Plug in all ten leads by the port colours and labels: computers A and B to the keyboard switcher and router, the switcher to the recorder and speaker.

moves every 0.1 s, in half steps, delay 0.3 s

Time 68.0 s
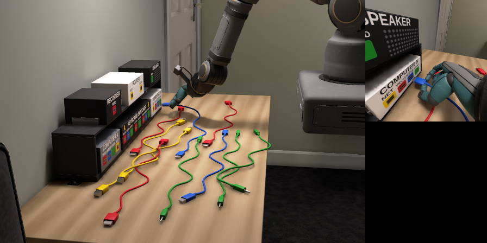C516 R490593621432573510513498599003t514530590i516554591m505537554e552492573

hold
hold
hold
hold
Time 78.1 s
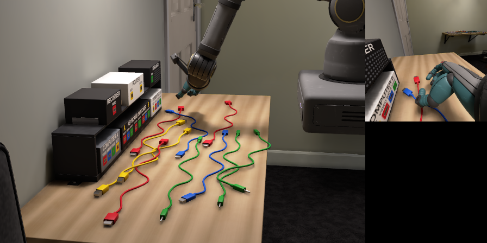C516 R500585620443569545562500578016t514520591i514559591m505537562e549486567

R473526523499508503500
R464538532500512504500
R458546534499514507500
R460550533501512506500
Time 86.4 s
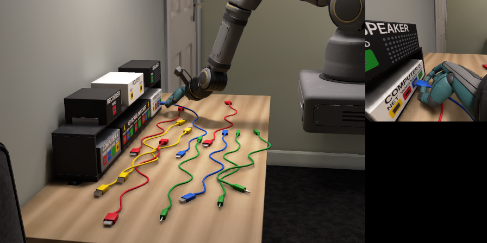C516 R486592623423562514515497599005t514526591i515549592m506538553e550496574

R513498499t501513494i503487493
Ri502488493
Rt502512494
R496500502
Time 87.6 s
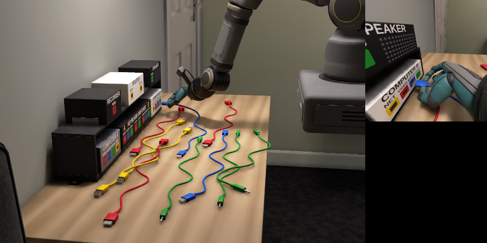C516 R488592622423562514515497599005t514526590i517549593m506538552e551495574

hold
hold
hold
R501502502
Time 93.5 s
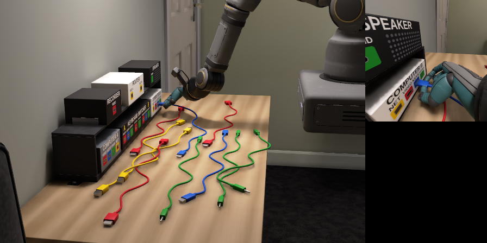C516 R485593623424564514515497599005t513527590i515550593m506538552e549497573

hold
R486498498
hold
hold
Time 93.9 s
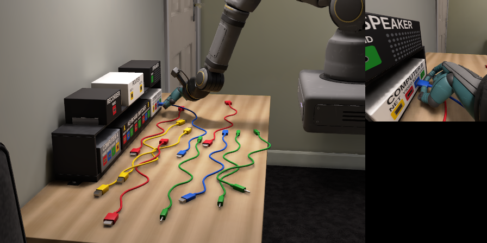C516 R484593623424563514515497599005t513527590i515550593m506538552e549497573

R488502497
hold
R487502495
R486502493
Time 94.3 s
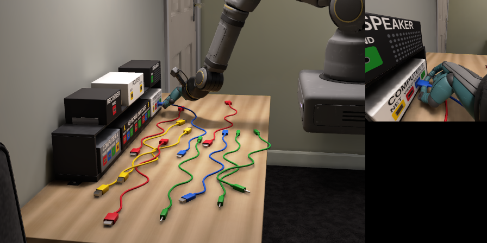C516 R484593623424564514515497599005t513527590i515550593m506538552e549497573

R486500493
R485498496
R486500498t505520488
R485500500
R484502498
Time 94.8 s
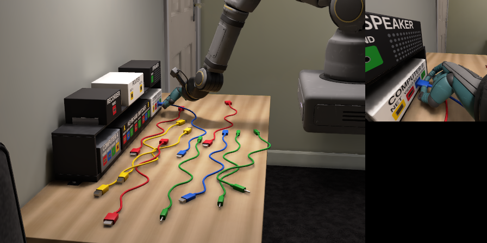C516 R484593623424563514515496599005t513527590i515550593m506538552e549497573

hold
R485500496
hold
hold
hold
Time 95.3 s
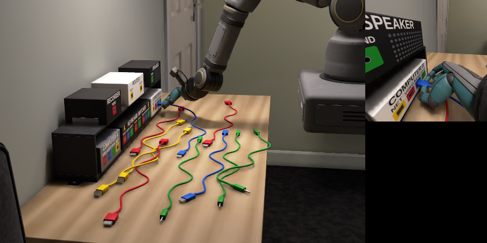C516 R484593623424564514515496599005t513527590i515550593m506538552e549497573

hold
R490500498t503511495i502489495
R493500499t501500500i500499500
R496500500t500499500i500501500
Rt500498500i500502500
Rt500497500i500502500
Rt500497500i500502500
Rt499497500i499503500
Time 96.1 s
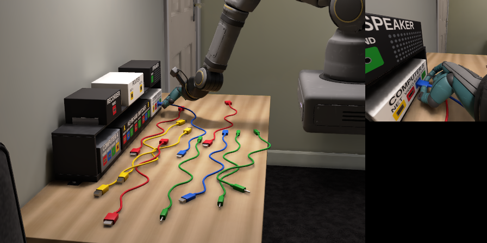C516 R484593623424563513514496599006t514526590i515551593m506538552e549497573

Rt500499500
Ri499503499m500499502
R500498500t501501500i500501499m500499505
R504494498i500500499
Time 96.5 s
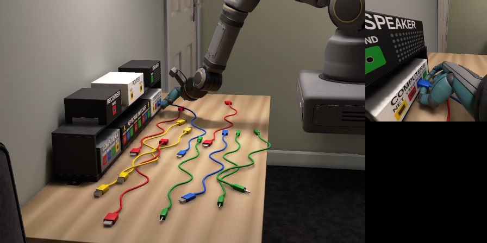C516 R483593623424564513514497599011t513523590i515554593m506538552e549497573

R510486498t501497501i500503500m500500504
R518472496i500503500m499500506
R527458492502498499500
R538450476504490500500t500499500
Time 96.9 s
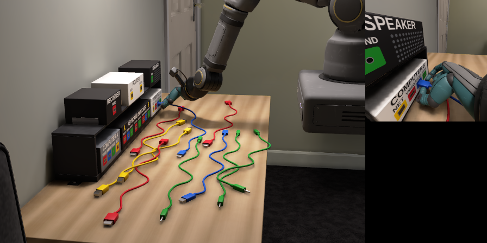C516 R483592623424564513514496599011t514523590i514556592m506537556e549497573

R542448457508480499500m500500502
R535458440511470500500
R523476430514464498500
R513492426514460498500
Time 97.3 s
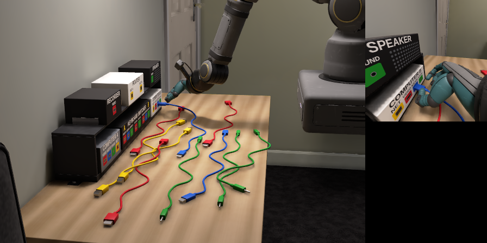C516 R487587622424564513513496599015t514520591i514559592m505537561e552489572

R510498425514458498500
R509500423511456500500
R508500422509456500500
R508500420504454500500
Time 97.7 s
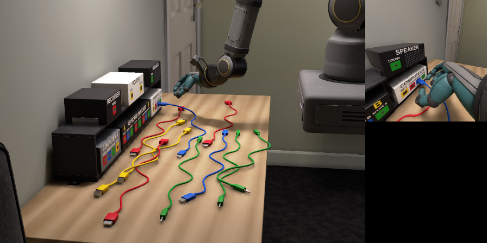C516 R493581609423564502492487599015t514520591i514559592m505537563e556482571

R508500420504454498500
R508500420502454499500
R508502420501456497500
R508502420499456498500
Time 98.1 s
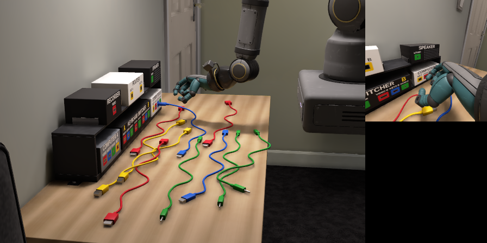C516 R495581594425565485465481592015t514520591i514559592m505537563e557481571

R508500420498456496500
R508500422498456495500
R508500422496456491500
R507500422493456490500
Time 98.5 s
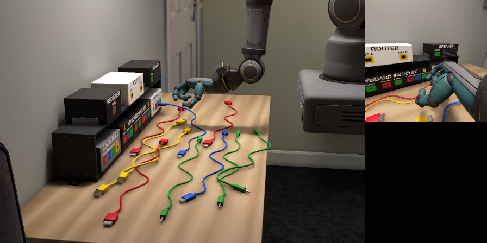C516 R497581579433566465441481578015t514520591i514559592m505537563e557480571

R507500422492456488500
R507502424493458485500
R506504427494460483500
R505508434494462483500
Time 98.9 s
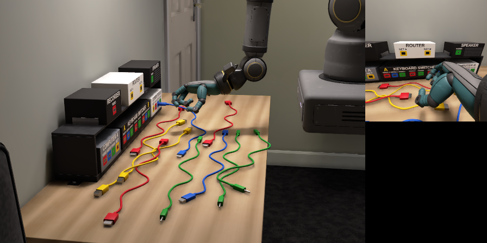C516 R499581564448568447421485559015t514520591i514559592m505537563e557478569

R504514446496468486500
R502516466499480492500
R501516482498490496500
R500510496
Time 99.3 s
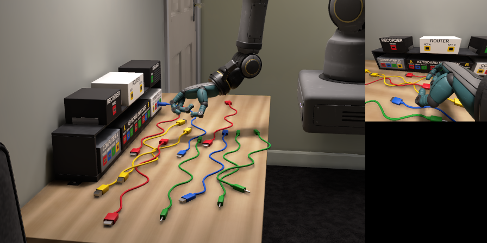C516 R501582549470569434407496537015t514520591i514559592m505537563e556476566

hold
hold
hold
R499506492
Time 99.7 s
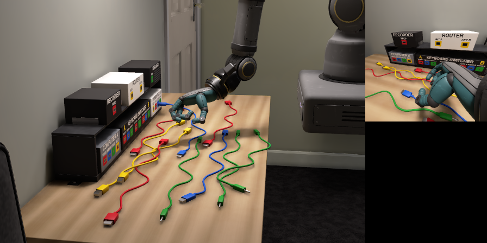C516 R501585545479569431404500528015t514520591i514559592m505537563e554478566

R497514484500502500500
R493528466500504500500
R490538454502506499500
R487548447501506497500
R488552450501506497500
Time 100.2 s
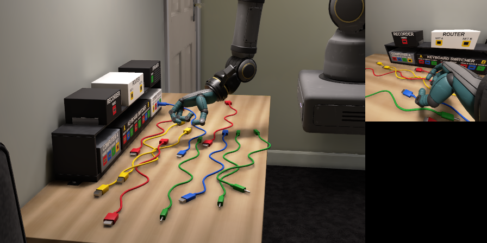C516 R501585544479569431404500528015t514520591i514559592m505537563e553479566

R492548464500506500500
R495542480
R499530494
R499520498
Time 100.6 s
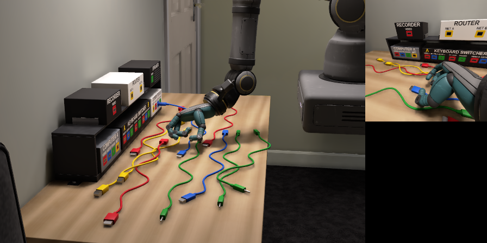C516 R499594535478570432405501532015t514520591i514559592m505537563e547486565

R500510500
hold
Rt499500500i499500500
hold
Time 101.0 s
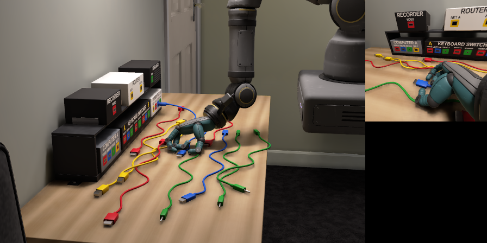C516 R499600532476570432406500534016t515520591i514559592m505537563e544492565

Rt498500500
Rt499503499i500498500
Rt499505500i500495501
Rt500505500
Ri500495500
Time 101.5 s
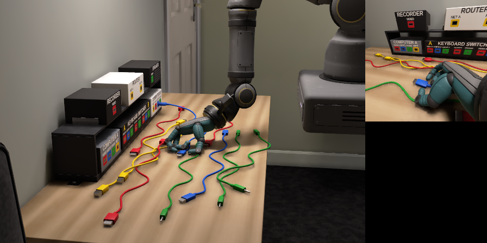C516 R499600532476570433406500533016t515520591i514559591m505537563e544492565

Ri500495500
Rt499504499i501495500
Rt498499499i500495500
Ri500495500
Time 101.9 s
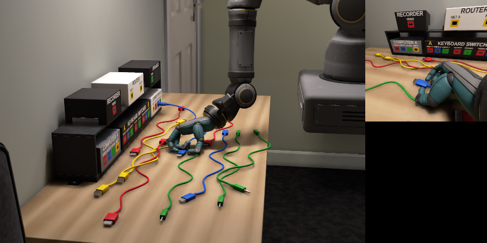C516 R499600532476570433406500534011t516522591i515555592m505537563e544492565

R500504500i500495500
Ri501495500
Rt499500500i500499500
Rt499505499i501497498m500500499
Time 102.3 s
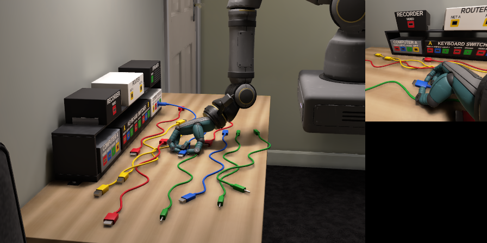C516 R498600532476570433406500534008t516523590i515550592m505537562e544492565

Rt499509498i501493496m500500497
Rt500511497i502491495
Rt500511496i502490495m500500497
Rm500500497
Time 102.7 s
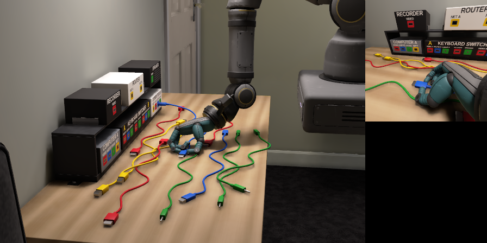C516 R498600532476570433406500534008t516522590i516548592m505537562e544492565

hold
Rt499511495m500500497
hold
hold
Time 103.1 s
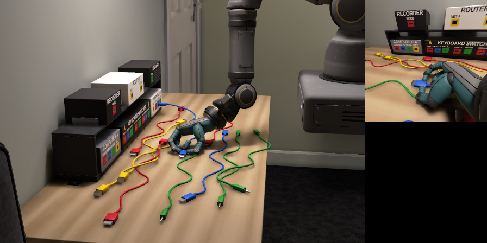C516 R499600532476570433406500534006t517524591i522547592m505537559e544493565

Ri494490494m500500498
hold
hold
Rt500511495m500500498
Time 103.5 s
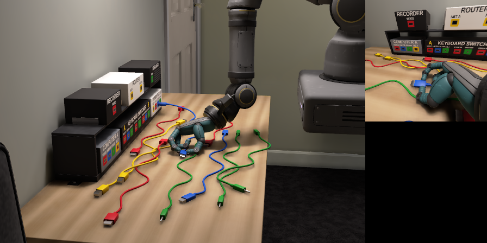C516 R499600532476570433406500534005t516524591i523547592m505537556e544492565

Rt499509496i494492495m501500500
Rt499502498i493501497m500499504
Rt498496500i494509499m500500505
Rt498494500i497511499m500500505
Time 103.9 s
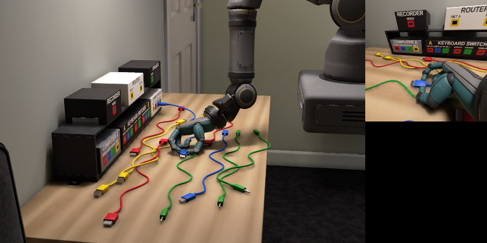C516 R499600532476570433406500534005t516525591i523547593m505537554e544492565

Rt497494501i498511500m500500505
Rt497495500i498508500
Rt496495500i497506500m500500503
hold
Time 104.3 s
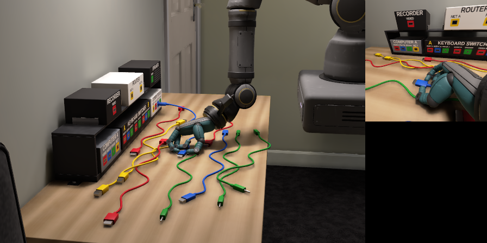C516 R499600532476570433406500534008t516524590i516552591m505537558e544493565

R504500498i498503501m500500502
R505498498i498502501
R505496498t496498500i498501501
Rt497499501i499499501
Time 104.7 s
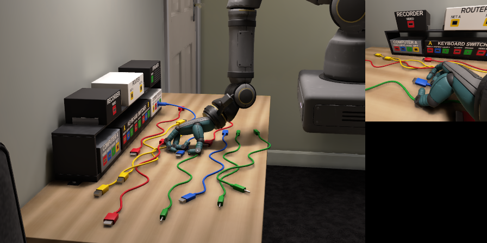C516 R498600532476570433406500534017t515519590i514561590m505536562e544492565

R503502501i500497500m500501500
R504508500i500496500m500500499
Rt500503500i500496500
Rt501504500i501495500
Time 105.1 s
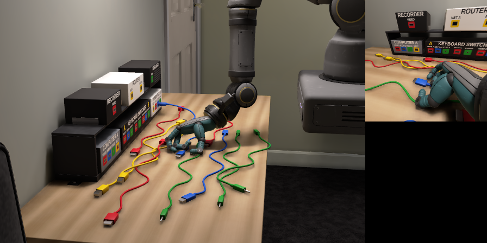C516 R499600532476570433406500534019t513518590i513563592m505536563e544492564

Ri501495500
Ri501495500
Rt499503499i500495500
Rt499504499i500495500
